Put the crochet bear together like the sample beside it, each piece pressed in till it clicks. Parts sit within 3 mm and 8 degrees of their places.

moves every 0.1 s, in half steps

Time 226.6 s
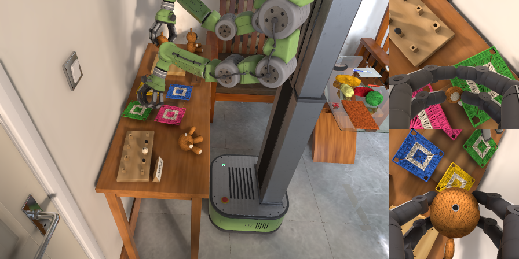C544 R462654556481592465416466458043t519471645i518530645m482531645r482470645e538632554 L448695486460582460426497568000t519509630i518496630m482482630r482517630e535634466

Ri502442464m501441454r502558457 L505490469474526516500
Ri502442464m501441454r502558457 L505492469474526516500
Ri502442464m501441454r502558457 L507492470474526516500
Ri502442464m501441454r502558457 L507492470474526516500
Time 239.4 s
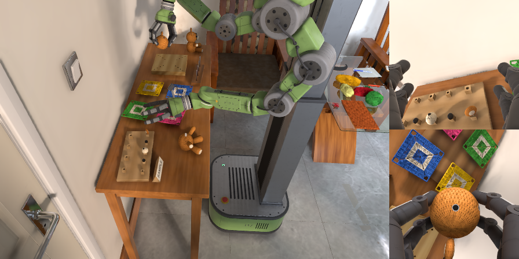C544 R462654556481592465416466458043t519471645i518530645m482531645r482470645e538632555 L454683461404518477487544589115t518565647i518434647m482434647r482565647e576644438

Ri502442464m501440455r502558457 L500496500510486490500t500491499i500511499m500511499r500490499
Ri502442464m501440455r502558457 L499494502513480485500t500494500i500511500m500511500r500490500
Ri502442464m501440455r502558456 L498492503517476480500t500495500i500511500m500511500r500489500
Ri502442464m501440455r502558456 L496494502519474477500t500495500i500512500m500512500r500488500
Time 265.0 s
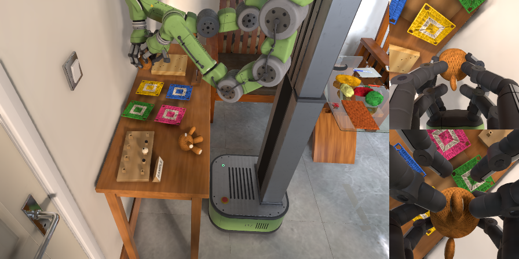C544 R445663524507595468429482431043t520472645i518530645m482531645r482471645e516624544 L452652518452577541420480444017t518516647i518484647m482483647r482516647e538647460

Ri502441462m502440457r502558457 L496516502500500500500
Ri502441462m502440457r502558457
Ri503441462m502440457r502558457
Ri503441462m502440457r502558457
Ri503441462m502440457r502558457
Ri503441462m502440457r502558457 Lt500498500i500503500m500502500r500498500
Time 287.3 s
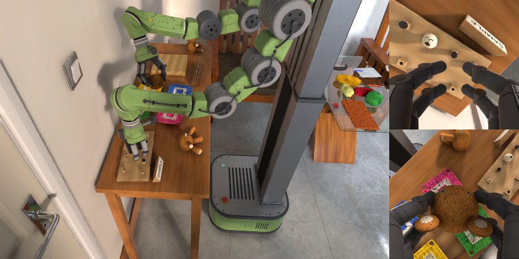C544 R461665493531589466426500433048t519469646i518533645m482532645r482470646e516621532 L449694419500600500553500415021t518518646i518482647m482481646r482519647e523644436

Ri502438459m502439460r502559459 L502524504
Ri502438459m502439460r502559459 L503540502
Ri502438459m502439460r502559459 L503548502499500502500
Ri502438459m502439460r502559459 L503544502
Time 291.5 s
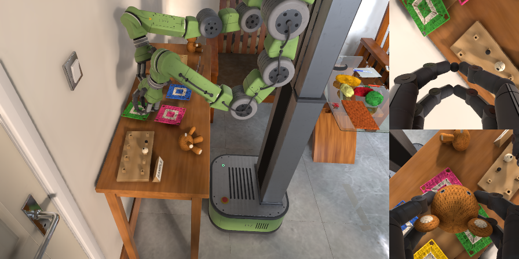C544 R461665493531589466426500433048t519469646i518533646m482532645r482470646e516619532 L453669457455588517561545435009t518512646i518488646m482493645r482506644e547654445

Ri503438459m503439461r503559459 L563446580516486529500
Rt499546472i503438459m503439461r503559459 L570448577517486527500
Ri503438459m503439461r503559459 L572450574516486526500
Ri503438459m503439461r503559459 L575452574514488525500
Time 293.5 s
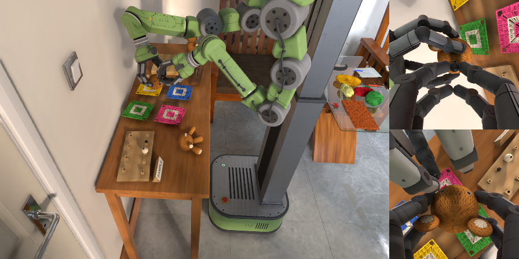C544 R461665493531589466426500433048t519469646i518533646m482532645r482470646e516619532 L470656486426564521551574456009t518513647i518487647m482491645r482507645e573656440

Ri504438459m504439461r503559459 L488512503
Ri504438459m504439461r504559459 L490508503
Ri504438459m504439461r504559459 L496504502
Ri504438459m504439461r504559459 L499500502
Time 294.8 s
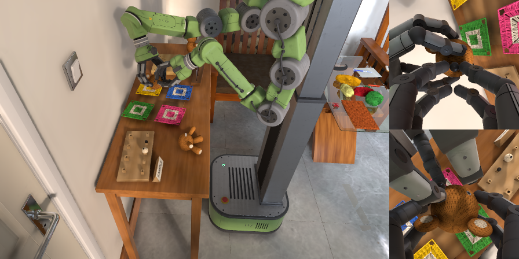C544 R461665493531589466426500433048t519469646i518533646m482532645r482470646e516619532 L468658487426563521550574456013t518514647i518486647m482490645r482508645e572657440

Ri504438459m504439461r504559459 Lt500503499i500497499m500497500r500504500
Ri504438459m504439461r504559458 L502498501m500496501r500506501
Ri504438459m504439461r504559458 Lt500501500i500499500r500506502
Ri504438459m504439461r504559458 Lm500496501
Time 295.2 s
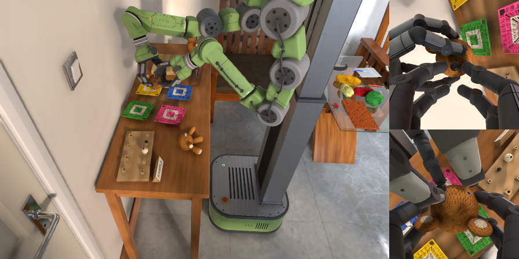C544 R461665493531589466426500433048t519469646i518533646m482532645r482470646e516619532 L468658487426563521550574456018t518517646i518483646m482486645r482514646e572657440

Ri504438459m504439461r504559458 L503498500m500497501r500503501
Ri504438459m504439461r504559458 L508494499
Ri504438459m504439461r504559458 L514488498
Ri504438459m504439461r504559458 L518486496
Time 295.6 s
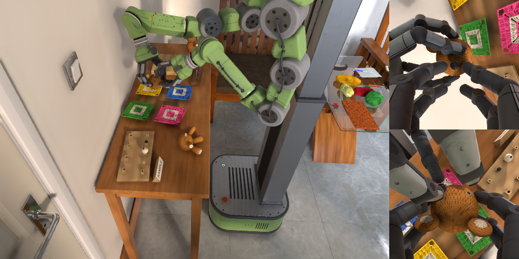C544 R461665493531589466426500433048t519469646i518533646m482532645r482470645e516619532 L469657486426563521550574456019t518517647i518483647m482483646r482516647e573657440

Ri504438459m504439461r504559458 L517488497
Ri504438459m504439461r504559458 L511492498500498500500
Ri504438459m504439461r504559458
Ri504438459m505439461r504559458
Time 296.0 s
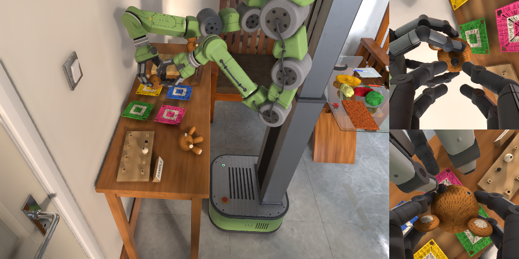C544 R461665493531589466426500433048t519469646i518533646m482532645r482470645e516619532 L471655486425563521551574456019t518517647i518483647m482483646r482517647e574656439

Ri504438459m505439461r504559458
Ri504438459m505439461r504559458 Lt500496500i500503500m500502501r500497500
Ri504438459m505439461r504559458 Lt500494500i500505500m500504501r500495500
Ri505438459m505439461r504559458 Lt500494500i500505500m500505500r500495500
Ri505438459m505439461r504559458 Lt500494500i500505500m500506500r500495500
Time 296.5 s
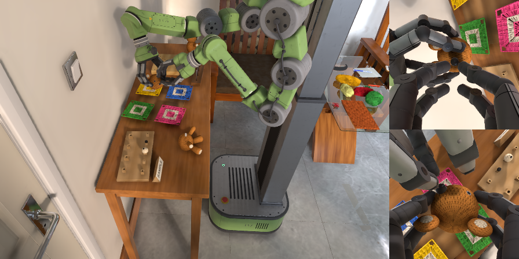C544 R461665493531589466426500433048t519469646i518533646m482532645r482470645e516619532 L471655486425563521551574456008t518511647i518488647m482487647r482512647e574656439

Ri505438459m505439461r505559458 Lt500494500i500505500m500506500r500495500
Ri505438459m505439461r505559458 Lt500494500i500506500m500506500r500495500
Ri505438459m505439461r505559458 Li500506500m500506500r500494500
Ri505438459m505439461r505559458 L502500501t500495498i500508497m500508497r500492497
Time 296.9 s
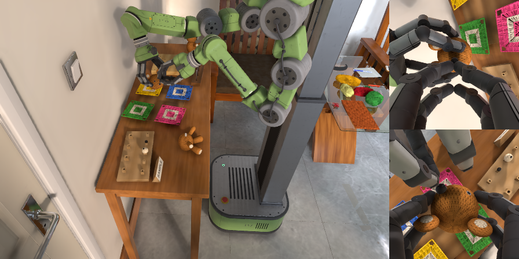C544 R461665493531589466426500433048t519469646i518533646m482532645r482470645e516619532 L471655486425563521551574456000t518506647i518492647m482493647r482507647e574656439

Ri505438459m505439461r505559458 L499502502t500479488i500529483m500529483r500472483
Ri505438459m505439461r505559458 L496506502t500484492i500521488m500522488r500479489
Ri505438459m505439461r505559458 L493508503t500491496i500512494m500512494r500489495
R504496498498498499500i505438459m505439461r505559458 L492508504t500497498i500504498m500504498r500496498
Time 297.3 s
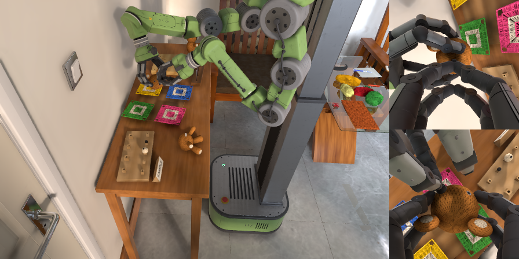C544 R461665493531589466426500433048t519469646i518533646m482532645r482470645e516619532 L469657486425563521551574456000t518504646i518493647m482495646r482506646e573656439

R506492495i505438459m505439461r505559458 L492508504t500497498r500496498
R507490493498500499500i505438459m505439461r505559458 L493508503t500495497i500509496m500508496r500492496
Ri505438459m505439461r505559458 L494508501
R509492494i505438459m505439461r505559458 Lt501494498
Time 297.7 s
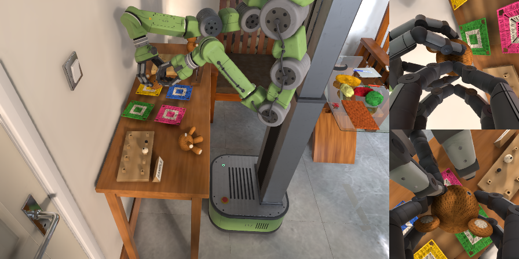C544 R461665493531589466426500433047t519470646i518533646m482532645r482470645e516619532 L469657486425563521551574456000t518505646i518491647m482494646r482506646e573657440

Ri505438459m505439461r505559459
Ri505438459m505439461r505559459 Lt501493498i500511496m500509496r500491497
Ri505438459m505439461r505559459
Ri505438459m505439461r505559459
Ri505438459m505439461r505559459
Ri505438459m505439461r505559459
R505494496i505438459m505439461r505559459 L500502500t500499499i500506497m500504498r500496498
R504496498i505438459m505439461r505559459 L508498496498500499500t500508500i500497499m500494499r500506499
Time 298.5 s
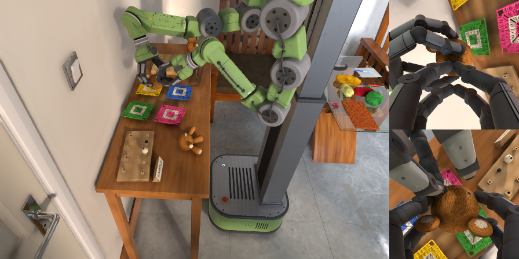C544 R461665493531589466426500433047t519470646i518533646m482532645r482470645e516619532 L469657486426563521551574456000t518504646i518491647m482494646r482506647e573657440

R502498501500500500500i505438459m505439461r505559459 L517492483496502495500t500513501i500491500m500488500r500512500
R499500504502500501500i505438460m505439462r505559459 L524490463494504491500t500513501i500490500m500488500r500512500
Ri505438460m506439462r505559459 L513504438488510482500
Ri505438459m506439461r505559459 L494526419484514474500
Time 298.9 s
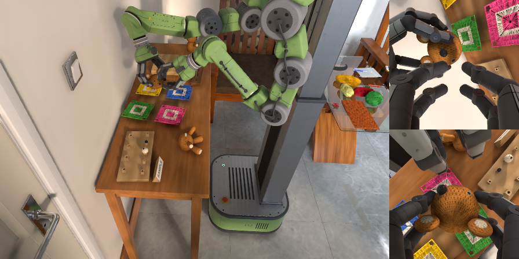C544 R461665493531589466426500433047t519470646i518533646m482532645r482470645e516619532 L472657479431569521554568451020t518518647i518482646m482483646r482517646e574656441

R502500501i505438459m506439461r505559459 L481538410483516468500i500499500
Ri505438459m506439461r505559458 L479542413482518467500
Ri505438460m506439462r505559459 L479542423482518467500
Ri505438460m506439462r505559459 L478540435482516467500
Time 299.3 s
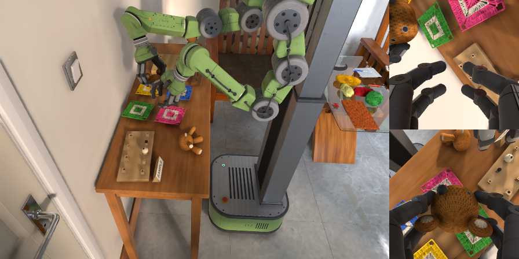C544 R461665493531589466426500433047t519470646i518533646m482532645r482470645e516619532 L469665463449583520559551438022t518519647i518481646m482481646r482519646e563655445

Ri505438459m506439461r505559458 L477540446482516467500
Ri505438459m506439461r505559458 L473540459482518467500
Ri505438459m506439461r505559458 L471540472482518467500
Ri505438460m506439462r505559459 L471540482481516469500
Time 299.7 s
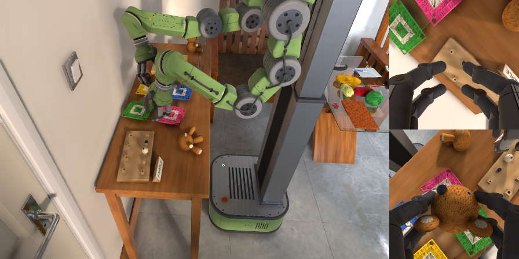C544 R461665493531589466426500433047t519470646i518533646m482532645r482470645e516619532 L464674452472595514560529426022t518519647i518481646m482481646r482519646e547651445

Ri505438460m506439462r505559459 L470546491481516469500
Ri505438459m506439461r505559458 L470552493482516470500
Ri506438459m506439461r505559458 L476558495488514476500
Ri506438459m506439461r505559458 L485560497492510484500
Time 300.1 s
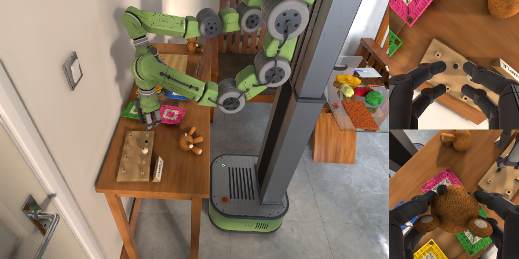C544 R461665493531589466426500433047t519470646i518533646m482532645r482470645e516619532 L457686449497600503554504416022t518519647i518481646m482481646r482519646e533647446

Ri506438460m506439462r505559459 L494548498495504494500
Ri506438460m506439462r505559459 L500530500
Ri506438459m506439461r505559458 L504512501
Ri506438459m506439461r505559458 L504502501500500500500
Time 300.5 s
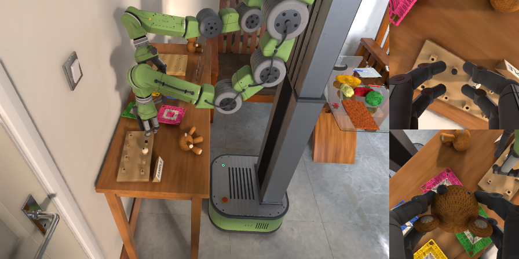C544 R461665493531589466426500433047t519470646i518533646m482532645r482470645e516619532 L456693449500600500553500415022t518519647i518481646m482481646r482519646e532648446

Ri506438459m506439461r505559458
Ri506438460m506439462r506559459
Ri506438460m506439462r506559459 L502500501
Ri506438459m506439461r506559458 L502508501
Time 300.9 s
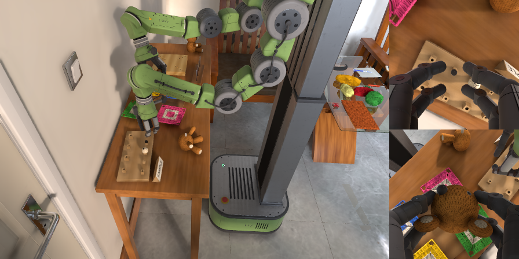C544 R461665493531589466426500433047t519470646i518533646m482532645r482470645e516619532 L456694449501600500553500415022t518519647i518481646m482481646r482519646e531648446

Ri506438459m506439461r506559458 L502516501
Ri506438459m506439461r506559458 L502532501499500502500
Ri506438460m506439462r506559459 L502544501
Ri506438460m506439462r506559459 L502548501
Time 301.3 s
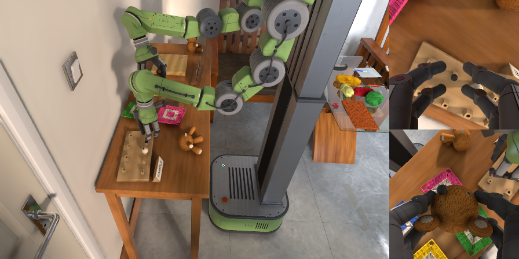C544 R461665493531589466426500433047t519470646i518533646m482532645r482470645e516619532 L456700449500600500553500415022t518519647i518481646m482481646r482519646e532650446

Ri506438459m506439461r506559458 L503542500
Ri506438459m506439461r506559458 L503530500
Ri506438459m506439461r506559458 L502516501
Ri506438460m506439462r506559459 L502506501
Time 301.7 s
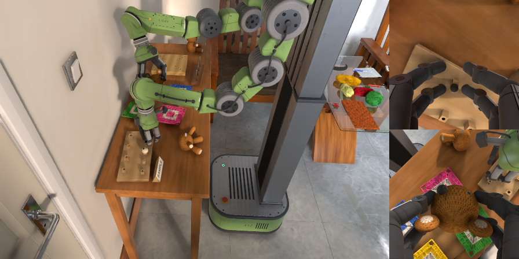C544 R461665493531589466426500433047t519470646i518533646m482532645r482470645e516619532 L456707449500600500553500415022t518519647i518481646m482481646r482519646e533651446

Ri506438460m506439462r506559459
Ri506438459m506439461r506559458
Ri506438459m506439461r506559458
Ri506438459m506439461r506559458 Lt500497500i500503500m500502500r500498500
Ri506438460m506439462r506559459 Lt500495500i500505500m500504500r500496500
Ri506438460m506439462r506559459 Lt500495500
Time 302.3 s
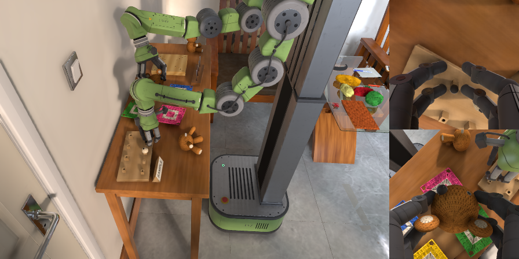C544 R461665493531589466426500433047t519470646i518533646m482532645r482470645e516619532 L456707449500600500553500415017t518516647i518483647m482483646r482517646e533651446

Ri506438459m506439461r506559458 Lt500495500i500505500m500504500r500496500
Ri506438459m506439461r506559458 Lt500496500i500505500m500504500r500496500
Ri506438459m506439461r506559458 Lm500504500r500496500
Ri506438460m506439462r506559459 Li500501500m500501500r500499500
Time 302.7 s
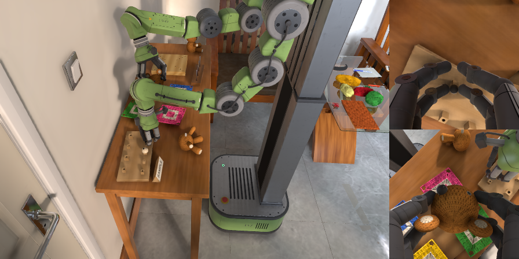C544 R461665493531589466426500433047t519470646i518533646m482532645r482470645e516619532 L456707449500600500553500415006t518511647i518489647m482487646r482514647e533651446

Ri506438460m506439462r506559459 Lt500497498i500505498m500505498r500495498
Ri506438459m506439461r506559458 Lt500495498i500507497m500507497r500492497
Ri506438459m506439461r506559458 L502496501t500495498i500507497m500508497r500491497
Ri506438460m506439462r506559459 L502492501
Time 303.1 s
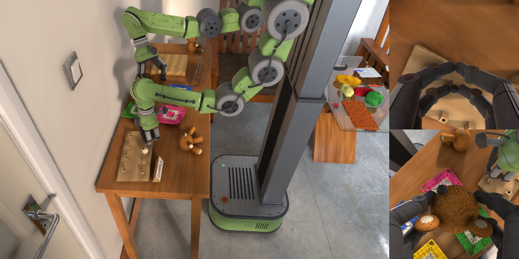C544 R461665493531589466426500433047t519470646i518533646m482532645r482470645e516619532 L456707449500600500553500415000t518507645i518494645m482488646r482513646e533651446

Ri506438460m506439462r506559459 L502488501t501500500i500501500m500504499r500495498
Ri506438459m506439462r506559458 L503488500i500501500
Ri506438459m506439462r506559458 Li500501500
Ri506438459m506439462r506559458 Lt500498500i500502499m500507498r500494498
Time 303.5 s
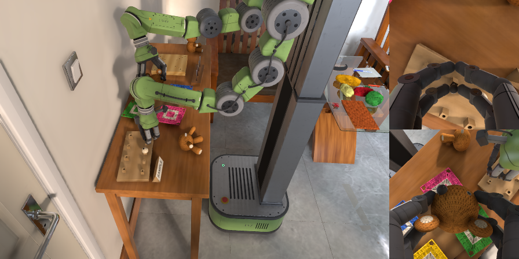C544 R461665493531589466426500433047t519470646i518533646m482532645r482470645e516619532 L456705449500600500553500415000t519508645i518493645m482487646r482512646e533651446

Ri506438460m506439462r506559459 L502498501t500497499i500504498m500508497r500492497
Ri506438460m506439462r506559459
Ri506438459m506439462r506559458 Lt500503501i500496501m500503500r500497500
R502498501499498502500i506438459m506439462r506559458 L502492501i500496502
R502498501498492503500i506438459m506439462r506559458 L502480501m500504500r500496500
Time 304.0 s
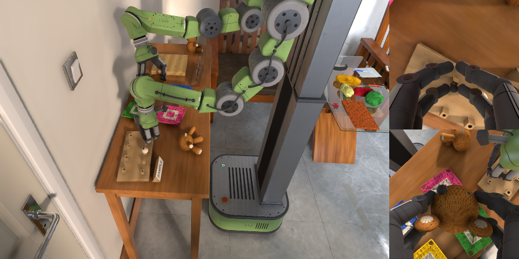C544 R461665493531589466427499432047t519470646i518533646m482532645r482470645e516619532 L456704449500600500553500415003t519509646i518491646m482487647r482513647e533651446

R503498502494484505500i506438459m506439462r506559458 L505462504502500501500
R503498502491478509500i506438459m506439462r506559458 L509446509504498505500m500505499r500495499
R503498502490472510500i506438459m506439462r506559458 L520434524509494511500m500506499r500494499
R503496500489468512500i506438459m506439462r506559458 L529426538513492519500m500506498
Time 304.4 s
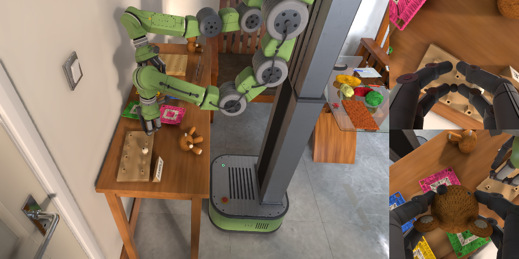C544 R460665494532589466440491420047t519470646i518533646m482532645r482470645e516618532 L458693452494600504555507417004t519510646i518490647m482487648r482513648e536650446

R503496500488466513500i506438459m506439462r506559458 L537430548517488524500m500507498r500494498
R504498501488466513500i506438459m506439462r506559458 L539436555520488527500m500507497r500493497
R502498501488466513500i506438459m506439462r506559458 L542442558522488528500m500508497
R502498501488466513500i506438459m506439462r506559458 L542444558523488529500r500492497
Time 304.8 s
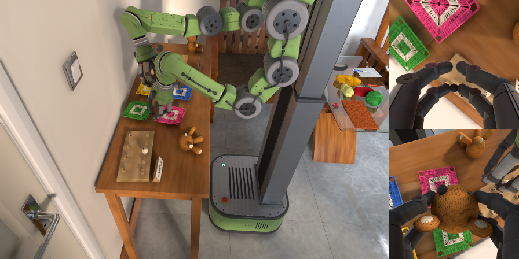C544 R461665493531589466460480411047t519470646i518533646m482532645r482470645e516616532 L465681462476596515558527423004t519510646i518490647m482488648r482513648e550653446

R502500501488466513500i506438459m506439462r506559458 L541444556522486528500
R502500501488466513500i506438459m506439462r506559458 L540444558522486528500m500509496r500491496
R502498501489468512500i506438459m506439462r506559458 L541444559522488528500
R502496501490474510500i506438459m506439462r506559458 L541444559523488529500
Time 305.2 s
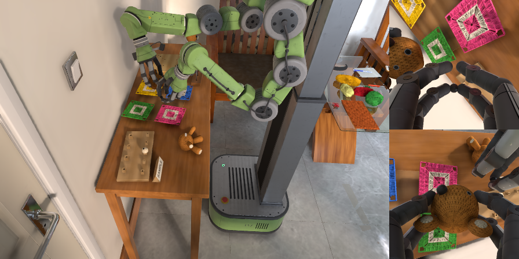C544 R461665494532589466487469406047t519470646i518533646m482532645r482470645e516615532 L473668476453584527556552436004t519510646i518490647m482488647r482512647e565656445

R502498501493482507500i506438459m506439462r506559458 L538442560523488529500m500509496r500490496
R504500501496488505500i506438460m506439462r506559458 L531444559522488528500m500510496
Ri506438460m506439462r506559458 L509454556518492520500r500489495
R502498501i506438459m506439462r506559458 L488468548511496513500m500511495
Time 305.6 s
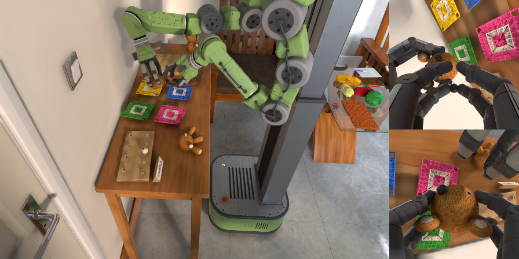C544 R461665493531589467495466406047t519470646i518533646m482532645r482470645e516615532 L477657488438571533550569448004t519510646i518490647m482488647r482512647e575656440

Ri506438459m506439462r506559458 L478482534r500489495
Ri506438459m506439462r506559458 L482492519r500489495
Ri506438460m506439462r506559458 Lr500488495
Ri506438460m506439462r506559458 L500498503m500512495
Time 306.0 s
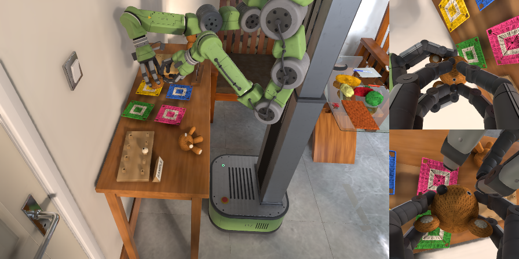C544 R460665494532589466495466406047t519470646i518533646m482532645r482470645e516615532 L473655491437570534550570449004t519510646i518490647m482488647r482512647e570656442

Ri506438459m506439462r506559458 L504498501
Ri506438459m506439462r506559458 Lr500487495
Ri506438460m506439462r506559458 Lm500513495
Ri506438460m507439462r506559458
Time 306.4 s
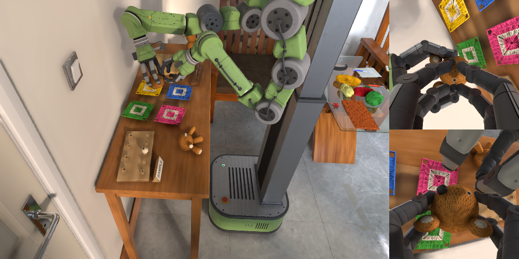C544 R461665494531589467495466406047t519470646i518533646m482532645r482470645e516615532 L474655491437570534550570449004t519510646i518490647m482488647r482512647e570656442

Ri506438460m507439462r506559458 L500500500r500486495
Ri506438459m507439462r506559458 Lm500514495
Ri506438459m507439462r506559458 L503500500
Ri506438460m507439462r506559458 Lm500515494r500485494
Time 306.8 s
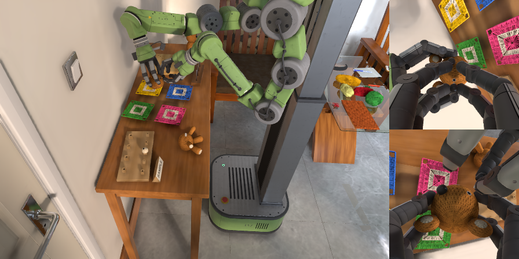C544 R461665494531589466495466406047t519470646i518533646m482532645r482470645e516615532 L474656491437570534550570449004t519510646i518490647m482488647r482512647e570656442

Ri506438460m507439462r506559458
Ri506438460m507439462r506559458
Ri506438460m507439462r506559458 L500500500r500484493
Ri506438460m507439462r506559458 L499500502501500498500m500516493
Ri506438460m507439462r506559458 L498504503
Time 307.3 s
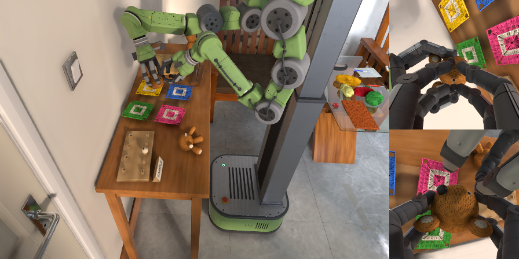C544 R461665494531589466495466406047t519470646i518533646m482532645r482470645e516615532 L473656491437570534550570449004t519510646i518490647m482488647r482512647e570656442

Ri506438460m507439462r506559458 L495506504503500500500
Ri506438460m507439462r506559458 L492510504503500500500r500483493
Ri506438459m507439462r506559458 L491510506m500517493
Ri506438459m507439462r506559458 L494510505r500483492
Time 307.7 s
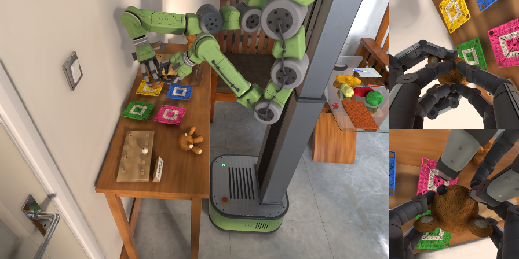C544 R461665494531589466495466406047t519470646i518533646m482532645r482470645e516615532 L471658492437570535550570450004t519510646i518490647m482488647r482512647e569656443

Ri506438460m507439462r506559458 L496506505m500517492
Ri506438460m507439462r506559458 Lm500518492
R503498500i506438460m507439462r506559458 Lr500482492
Ri506438460m507439462r506559458 L502500501
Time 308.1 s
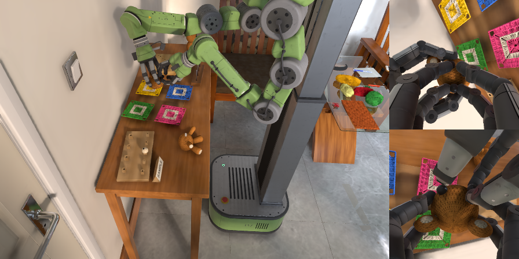C544 R461665494531589467495466406047t519470646i518533646m482532645r482470645e516615532 L471659492437570535550570450004t519510646i518490647m482488647r482511647e569656443

Ri506438460m507439462r506559458
Ri506438460m507439462r506559458 Lm500519492
Ri506438460m507439462r506559458 Lt500506500i500494500m500513492r500488492
Ri506438460m507439462r506559458 Lt500507500i500493500m500510493r500490493
Ri506438459m507439462r506559458 Lm500509493r500491493
Ri506438459m507439462r506559458 Lm500508494r500491494
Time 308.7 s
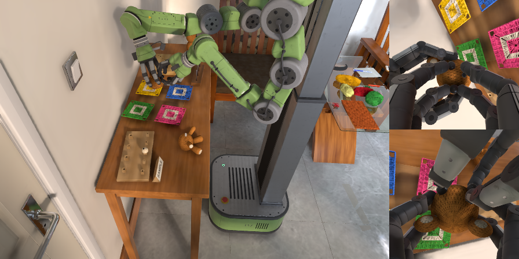C544 R461665494531589466495466406047t519470646i518533646m482532645r482470645e516615532 L471659493437570535550570450016t519516646i518484647m482488645r482512645e569656443

Ri506438459m507439462r506559458 Lm500507496r500492496
Ri506438460m507439462r506559458 Lr500493497
Ri506438460m507439462r506559458 L506496499m500506498r500494498
Ri507438459m507439462r506559458 L510490497m500505498r500495499
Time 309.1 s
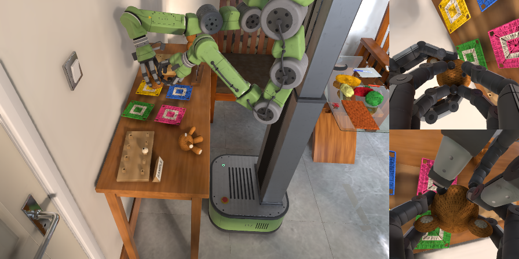C544 R461665494531589466495466406047t519470646i518533646m482532645r482470645e516615532 L471658492437570535550570450018t519517646i518483647m482488644r482512644e569656443

Ri507438459m507439462r506559458 L514486495m500504499r500496499
Ri507438460m507439462r506559458 L515484493r500497499
Ri507438460m507439462r506559458 L514488495m500503500r500497500
Ri507438460m507439462r506559458 Lm500502500r500498500
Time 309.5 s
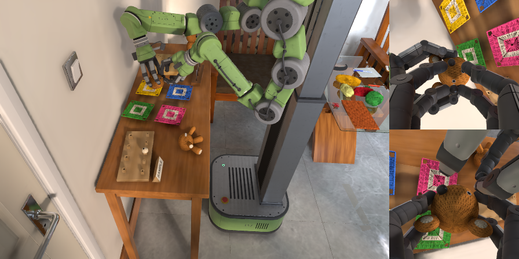C544 R461665494531589466495466406047t519470646i518533646m482532645r482470645e516615532 L474656491437570535550570450018t519517646i518483647m482487645r482513645e570656442

Ri507438459m507439462r506559458 Lm500501500r500499500
Ri507438459m507439462r506559458 Lm500501501r500499500
Ri507438460m507439462r506559458 Lm500500501r500500501
Ri507438460m507439462r506559458 Lt500495500i500505500m500498501r500502501
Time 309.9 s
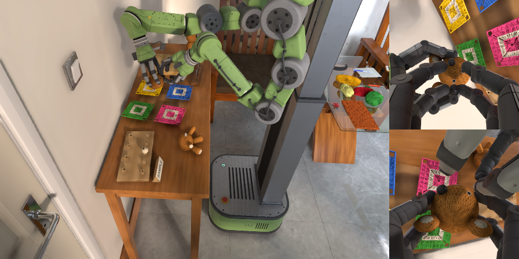C544 R461665494531589466495466406047t519470646i518533646m482532645r482470645e516615532 L473656491437570535550570450018t519517646i518483647m482486646r482514646e570656442

Ri507438460m507439462r506559458 Lm500497501r500502501
Ri507438459m507439462r506559458 Lt500495500i500505500
Ri507438459m507439462r506559458 Lt500499499i500503499m500503499r500497499
Ri507438460m507439462r506559458 Lt500496498i500507497m500510497r500490497
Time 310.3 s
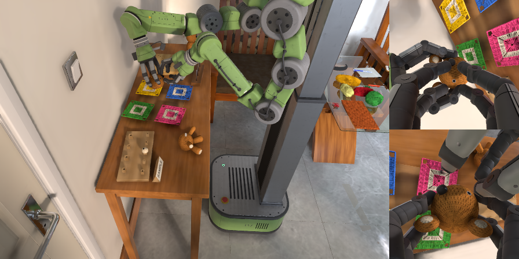C544 R461665494531589466495466406047t519470646i518533646m482532645r482470645e516615532 L473656491437570535550570450007t519511646i518489646m482486646r482514646e570656442

Ri507438460m507439462r506559458 Lt500499500i500502500m500505500r500496500
Ri507438460m507439462r506559458 Lt500501501i500500501m500499501r500501501
Ri507438459m507439462r506559458 Lt500498500i500504499m500502499r500498499
Ri507438459m507439462r506559458 Lt500500501i500499501m500500501r500500501
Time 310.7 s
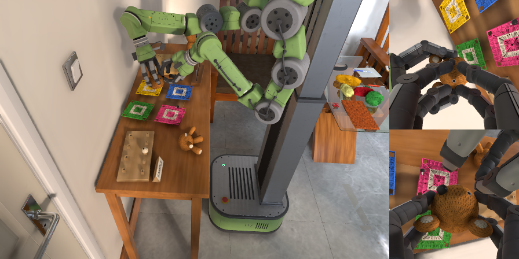C544 R461665494531589466495466406047t519470646i518533646m482532645r482470645e516615532 L473656491437570535550570450004t519510646i518491646m482489646r482511646e570656442

Ri507438460m507439462r506559458 Lt500498499i500503499m500504499r500497499
Ri507438460m507439462r506559458 Lt500496499i500506498m500507498r500493498
Ri507438460m507439462r506559458 Lt500500501i500498501m500499501r500501501
Ri507438460m507439463r506559458 Lt500502501
Ri507438460m507439463r506559458 Li500496501m500497501
Ri507438460m507439462r506559458
Ri507438460m507439462r506559458
Ri507438460m507439462r506559458
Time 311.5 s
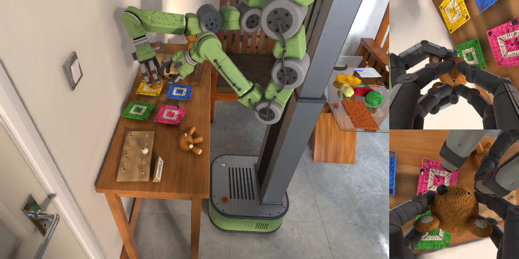C544 R461665494531589466495466406047t519470646i518533646m482532645r482470645e516615532 L473656491437570535550570450005t519510647i518490646m482490646r482510647e570656442

Ri507438460m507439462r507559458 L503498500
Ri507438460m507439462r507559458
Ri507438459m507439462r507559457
Ri507438459m507439462r507559457
Ri507438460m507439462r507559458
Ri507438459m507439462r507559458 L504498501t500503500i500497500m500497500r500503500
Ri507438459m507439462r507559458 L508494499t500508500i500491500m500491500r500509500
Ri507438460m507439462r507559458 L514488495t500508500
Ri507438460m507439462r507559458 L523482492496502502500
